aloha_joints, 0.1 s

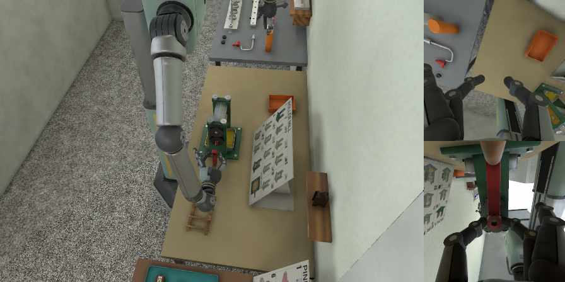R joints 11 59 -88 56 23 93 -55, 216 -329 134, -1 100 0, -100 -1 0, 21, tips 0 -21 144, 23 79 145, 0 18 146, -23 87 142. L joints 116 71 -129 125 -74 -1 -111, 391 365 325, 0 -1 -100, 32 -95 0, 34, tips 0 27 145, 23 -103 129, 0 -25 147, -23 -101 131. Torso joints 917. Base. Camera 388 -1138 1277, -13 61 -78, 99 16 -5
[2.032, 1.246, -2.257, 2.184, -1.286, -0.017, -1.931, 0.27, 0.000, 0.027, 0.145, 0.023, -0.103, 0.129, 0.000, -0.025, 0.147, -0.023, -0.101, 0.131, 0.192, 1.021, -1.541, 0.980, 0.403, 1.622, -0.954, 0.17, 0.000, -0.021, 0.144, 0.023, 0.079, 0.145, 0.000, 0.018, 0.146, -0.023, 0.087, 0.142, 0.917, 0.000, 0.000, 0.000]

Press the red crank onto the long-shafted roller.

[2.032, 1.246, -2.257, 2.184, -1.285, -0.017, -1.932, 0.27, 0.000, 0.028, 0.144, 0.023, -0.103, 0.129, 0.000, -0.025, 0.147, -0.023, -0.103, 0.129, 0.209, 1.030, -1.575, 1.027, 0.420, 1.577, -0.948, 0.05, 0.000, -0.003, 0.137, 0.023, 0.078, 0.145, 0.000, -0.009, 0.133, -0.023, 0.089, 0.140, 0.917, 0.000, 0.000, 0.000]
